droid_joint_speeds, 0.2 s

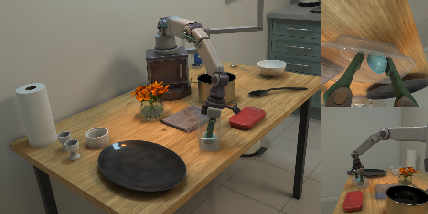R joints -17 81 46 -18 52 -51, 551 111 31, 9 -22 -97, 97 -18 13, 53. Camera 1663 -66 657, -91 1 -40, 4 100 -8

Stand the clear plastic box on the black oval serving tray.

[-0.04, -0.24, 0.16, -0.10, 0.12, 0.07, 0.47]
